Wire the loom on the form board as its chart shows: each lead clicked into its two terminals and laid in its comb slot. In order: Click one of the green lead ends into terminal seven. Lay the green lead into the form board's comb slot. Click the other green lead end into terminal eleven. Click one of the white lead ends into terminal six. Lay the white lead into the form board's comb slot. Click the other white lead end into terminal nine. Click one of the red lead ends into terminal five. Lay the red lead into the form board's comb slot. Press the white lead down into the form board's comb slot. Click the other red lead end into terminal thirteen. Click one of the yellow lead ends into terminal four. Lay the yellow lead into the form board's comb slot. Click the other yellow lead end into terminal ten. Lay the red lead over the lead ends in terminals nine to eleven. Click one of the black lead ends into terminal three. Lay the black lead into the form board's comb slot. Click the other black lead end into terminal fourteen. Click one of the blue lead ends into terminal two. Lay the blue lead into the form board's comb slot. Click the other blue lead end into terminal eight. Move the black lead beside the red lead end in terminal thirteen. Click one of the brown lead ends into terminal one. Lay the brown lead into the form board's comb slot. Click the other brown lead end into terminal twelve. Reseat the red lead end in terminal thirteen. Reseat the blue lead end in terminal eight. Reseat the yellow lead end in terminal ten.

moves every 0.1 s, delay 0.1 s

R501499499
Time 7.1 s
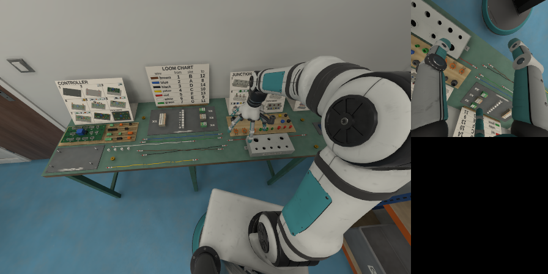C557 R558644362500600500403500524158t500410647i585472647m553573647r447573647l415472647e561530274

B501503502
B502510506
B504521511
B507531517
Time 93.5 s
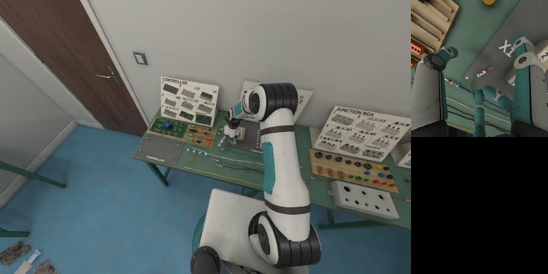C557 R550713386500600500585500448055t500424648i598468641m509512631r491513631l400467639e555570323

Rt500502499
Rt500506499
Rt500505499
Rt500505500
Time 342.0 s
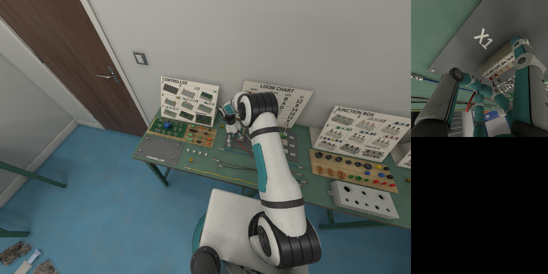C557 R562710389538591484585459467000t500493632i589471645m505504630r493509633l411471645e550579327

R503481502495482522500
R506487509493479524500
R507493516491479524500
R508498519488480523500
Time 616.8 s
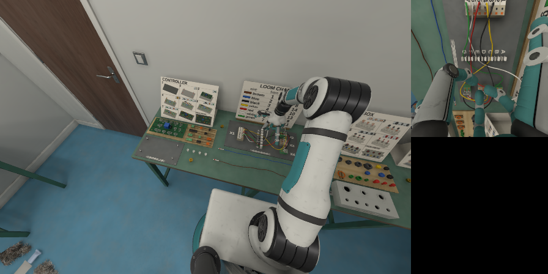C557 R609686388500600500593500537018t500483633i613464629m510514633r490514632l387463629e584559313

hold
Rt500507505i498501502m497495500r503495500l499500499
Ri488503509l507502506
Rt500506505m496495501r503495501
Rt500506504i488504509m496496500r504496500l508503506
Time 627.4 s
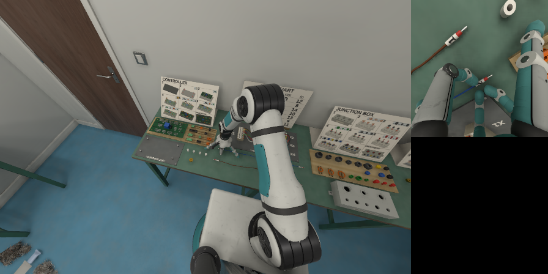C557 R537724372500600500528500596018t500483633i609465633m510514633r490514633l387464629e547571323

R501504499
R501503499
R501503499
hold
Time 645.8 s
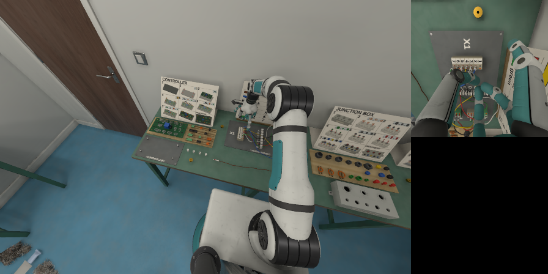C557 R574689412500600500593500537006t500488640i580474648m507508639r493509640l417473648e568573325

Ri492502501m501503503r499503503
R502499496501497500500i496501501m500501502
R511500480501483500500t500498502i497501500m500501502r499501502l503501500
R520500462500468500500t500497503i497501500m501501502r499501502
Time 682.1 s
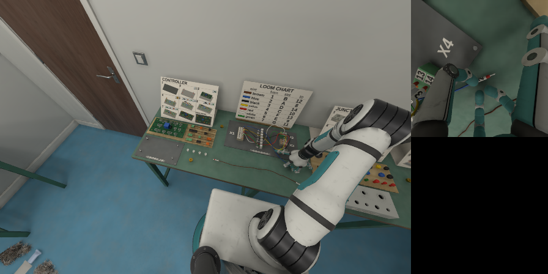C557 R644721343500600504446504416018t500483633i613463629m510514632r490514632l388464631e612569304

Rl498499498
R500499498
R502498497
R503498496l500500499
R502502497
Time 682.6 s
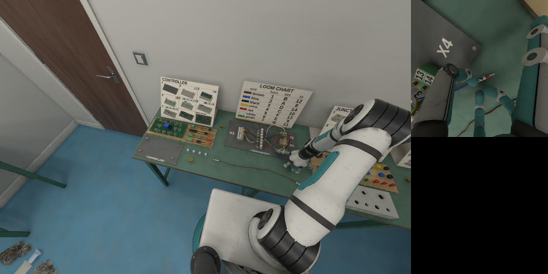C557 R645721343500600504446504416018t500483633i613463629m510514632r490514632l387463629e612569303

R500506498l499500499
R500507499l498499498
R500506499
R500505499l497499497
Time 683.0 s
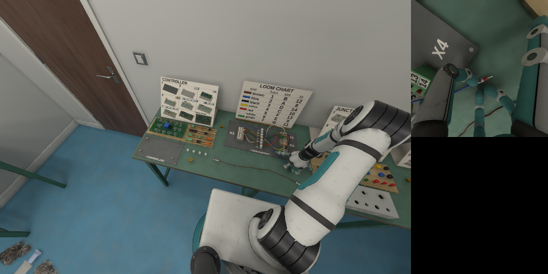C557 R645724342500600504446504416018t500483633i613463629m510514632r490514632l389464631e613571304

R500504499
R499502499
R499501499l498499497
hold
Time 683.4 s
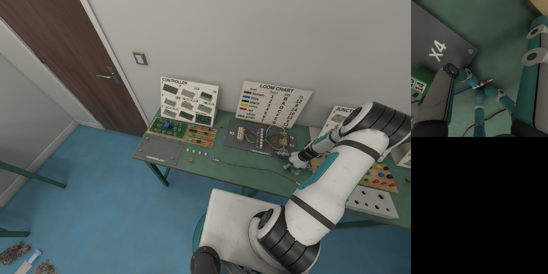C557 R645725343500600505446504416018t500483633i613463629m510514632r490514632l388464630e614572305

Rl497499497
Rl498499497
Rt500502500m499498500r501498500l499499498
Rt500505500m498496500r503496500l500500499
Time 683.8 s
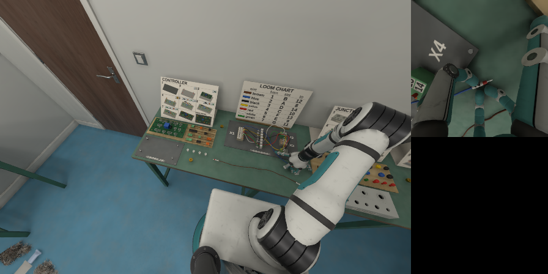C557 R645725342500600505446504416018t500484633i613463629m510514632r490514632l388464630e614572305

Rt500505500m497496500
Rt500505500m497496500r503496500
Rt500505500m497496500r503496500
Rt500505500m497496500r503496500
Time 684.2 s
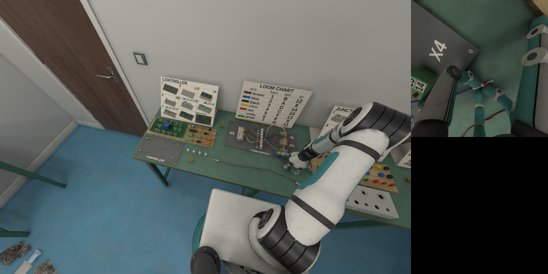C557 R645725343500600505446504416007t500489633i613463629m507510633r493510633l388464630e614572305

Rt500500499m497496500r503496500
Rt500502498m498498498r502498498l499500499
Rt500505496i496502504m497496496r503496496l501500501
Ri494502505l504502504
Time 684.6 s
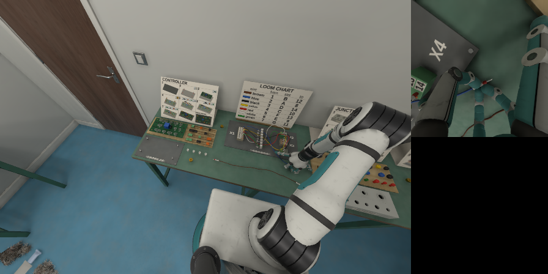C557 R645725343500600505446504416004t500490633i613463629m507508634r494508634l389464631e614572305

Ri494502505l506502506
Ri494502505l508502506
R499497499i494502505
R499494499l506502505
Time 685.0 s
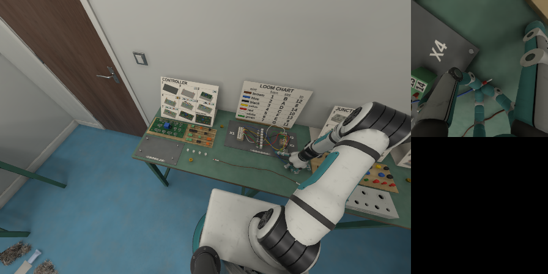C557 R645724343500600505446504416004t500491632i606465635m507509634r494508634l391464632e614571304

R499491498i494502505l506502505
R499489499500498499500i495502503l506502505
R498484501502492499500i497501502l506502504
R497481502504485499500l506502504
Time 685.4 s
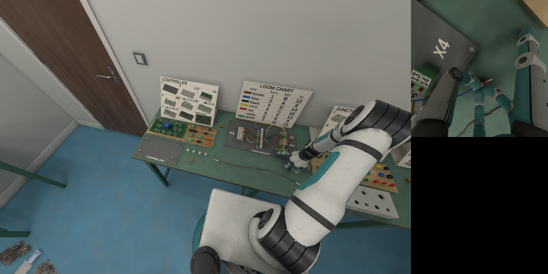C557 R645721343501600505448505415004t500491632i600468640m507509634r494508634l397466637e612568303

R496480503506478498500i497501502l505502503
R495482503507475498500i497501502l505502503
R496487503508476499500
R498493502508478499500l504501502
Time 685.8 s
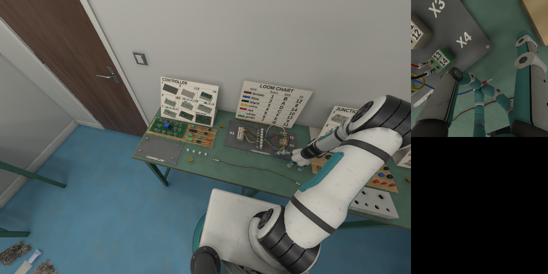C557 R643713344500599514478514403004t500491632i597468641m507509634r494508634l403469641e610561299

R498497501508479500500
R498498500508479501500
R498498500509478501500
R498499501510476502500
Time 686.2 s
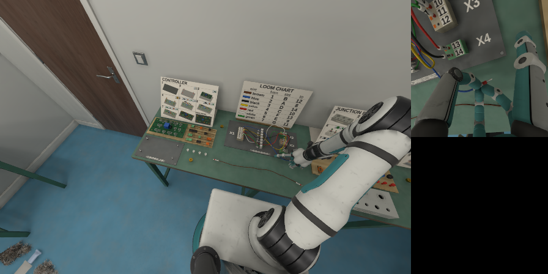C557 R642712346492596526513527405004t500491632i597469642m507509634r494508634l406469643e613561296

R498499502510474503500
R498499503510472504500
R498499503510472505500
R498500502509473506500
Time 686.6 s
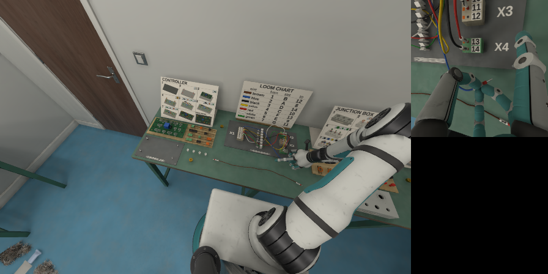C557 R641712347477592533542540419004t500491632i597469642m507509634r494508634l406469643e619566295

R498500502508473507500
R498501504507477507500
R497503506505483506500
R495504508504487504500
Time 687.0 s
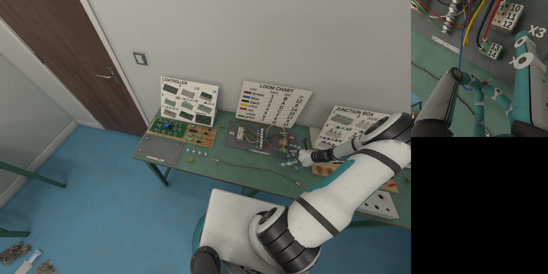C557 R639712349457585531563553443004t500491632i597469642m507509634r494508634l406469643e623574296

R494505509503490503500
R495505510503492504500
R495506510503492504500
R496504506502495502500
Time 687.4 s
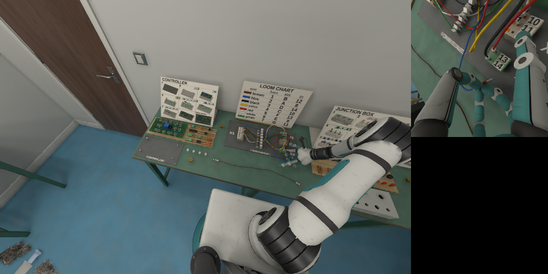C557 R637715353448581527568559456004t500491632i597469642m507509634r494508634l406469643e625581299

R498501502501498501500
hold
hold
R500505502502501502500t500505497m496496496r504496496
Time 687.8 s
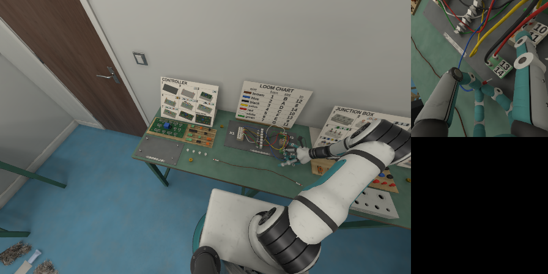C557 R636715354445579526568561459004t500491632i597469642m507509634r494508634l406469643e625583300

R500511504503502503500t500508495m495494494r505494494
R501509504502501503500t500509494i499500500m494493493r506493493l502501501
R501502503i498500501r506492493l503501502
R501500502i497501501m494492493l503501502
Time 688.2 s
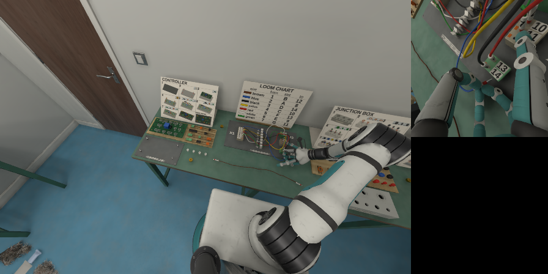C557 R637719356443577529565564459004t500492632i596469642m507509634r494509634l407470643e627588300

R501499503i496501502r505491492l503501501
R501499502500500499500
R502498502500501498500i496502502
R502495502498500496500
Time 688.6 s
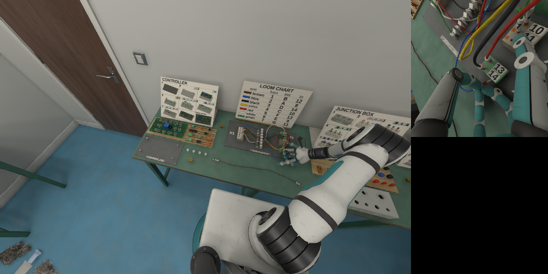C557 R637719357443577529565564459004t500492633i592470644m506509634r494509634l411471645e627588301

R502493502496500493500
R502492504495500491500
R502492504496500491500
R502494503498500494500i499500500m497490493r507493493
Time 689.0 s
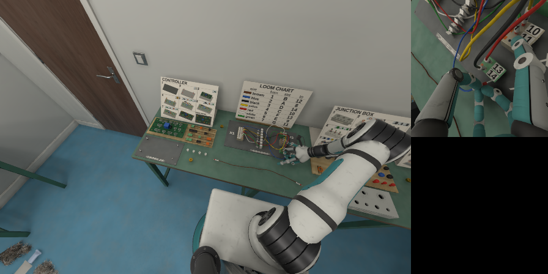C557 R638717358451584524571555456004t500492633i590471645m504511634r492507634l411471645e623582302

hold
R501498501m499489492
hold
hold
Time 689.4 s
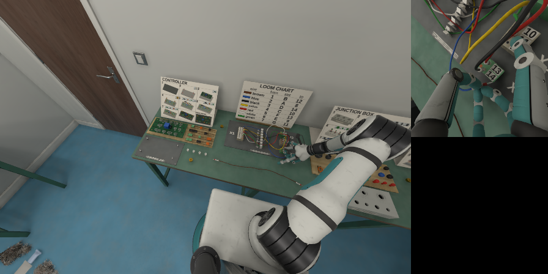C557 R638716358454585523573552455004t500492633i589471645m504511634r492507633l411471645e622581302

R500498498m500488492r509495494
R500497496
R499496494501501500500
R499494493503502501500
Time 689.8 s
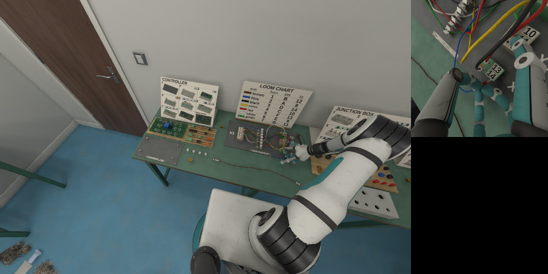C557 R638716357454585524573552455003t500492633i589471645m507509634r494508634l411471645e622580301

R501488492507504503500
R502482491511505505500
R502478493511504504500
R501476497510503502500
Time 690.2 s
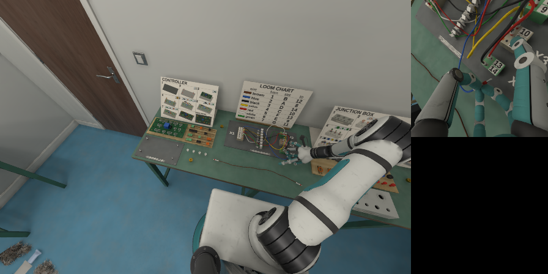C557 R639710354452580536568560458003t500492633i589471645m507509634r494509634l411471645e624575295

R499476501508500500500
R497478502505497498500r505493494
R495482503502491497500
R494486504501485498500
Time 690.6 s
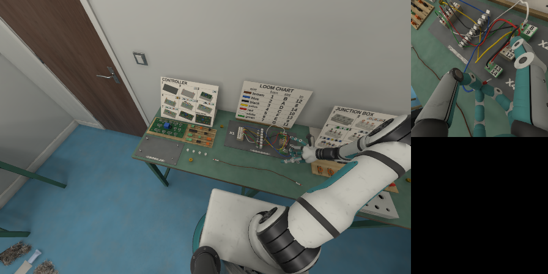C557 R638700355451577542570563467003t500492633i589471645m507509634r494509634l411471645e622569293

R493491505499480498500
R492495504497476497500
R493497504496476495500
R494499503494479492500
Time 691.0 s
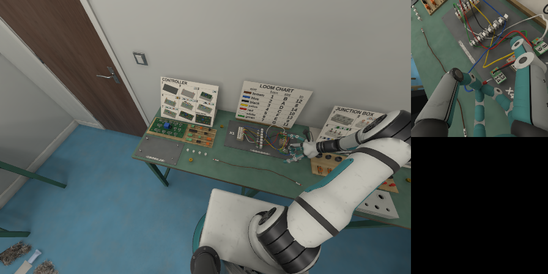C557 R635698357444580522580559490003t500492633i589471645m507509634r494509634l411471645e619571298

R495503501491486486500
R496507499489492480500
R497509498489495476500
R499509499490495476500
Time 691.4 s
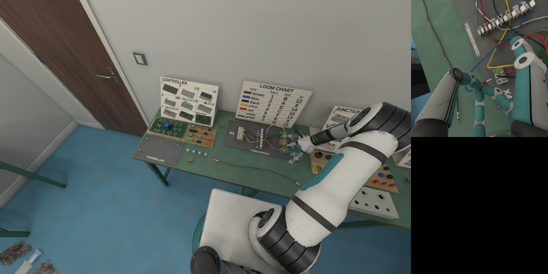C557 R635701356466594501594534496003t500492633i589471645m507509634r494509634l411471645e611567303

R500505500493497484500
hold
hold
hold
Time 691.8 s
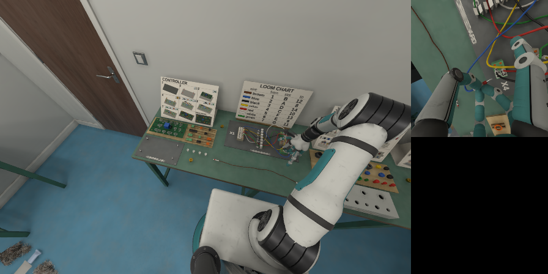C557 R635703356479598495598521497003t500492633i589471645m507509634r495509634l411471645e607565305

R502508497499500498500
R504516496498501497500
R506519496498501497500
R506518497498501497500
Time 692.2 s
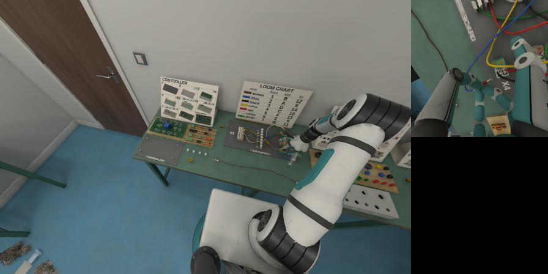C557 R637707355482598493598518496003t500492633i589471645m507509634r495509634l411471645e608569307

R505516496m496490491
R504514497m494492493r505492493
R504512498
R502511499
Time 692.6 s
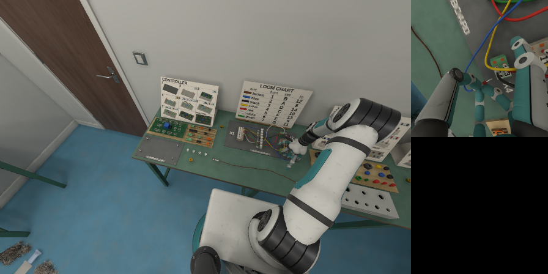C557 R639714354484598492599516495003t500492633i589471645m507509634r494509634l411471645e610574309

R500510499
R500509499
R500505499
hold
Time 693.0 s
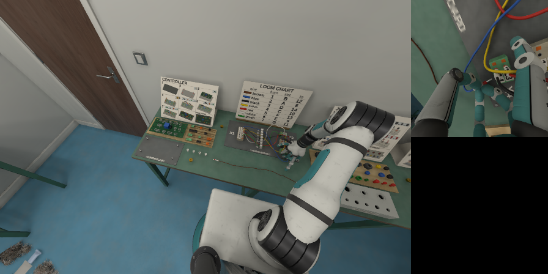C557 R640719354484598492599516495003t500492633i589471645m507509634r494509634l411471645e611577310

hold
hold
hold
hold
R501499501
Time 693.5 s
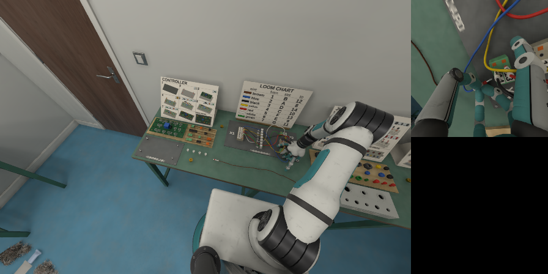C557 R640719354484598492599516495003t500492633i589471645m507509634r494509634l411471645e611577310

R502499502499499500500
R502499503
R501499503
R500499503
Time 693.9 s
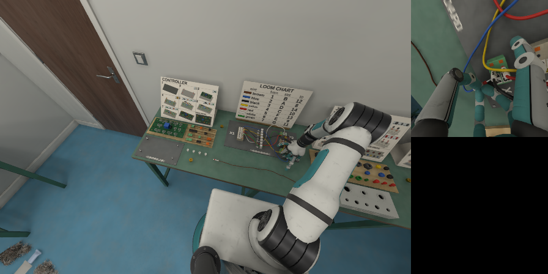C557 R640719356484598491599516496003t500492633i589471645m507509634r494509634l411471645e611578311

R500498502
R500496503501500501500
R500494503501500502500
R500493504501501503500
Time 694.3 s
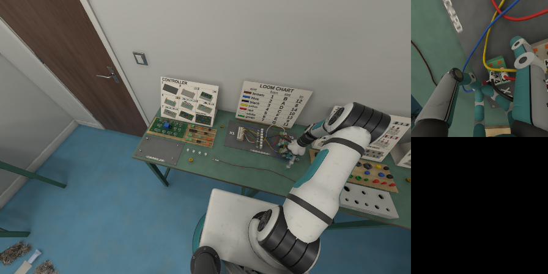C557 R640718356482598491598517496003t500492633i589471645m506510635r494508634l411471645e611578311

R500493505501501503500
R500494505502500503500
R500494505503500503500
R501494505503501502500
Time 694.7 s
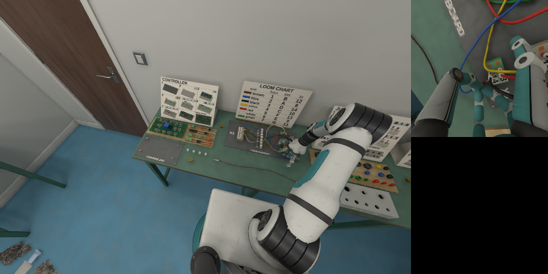C557 R639716358477597493597523496004t500492633i589471645m504511635r493507633l411471645e612578310

R501494506503501501500
R501495505503500501500
R502496504503500500500
R503496503503501500500
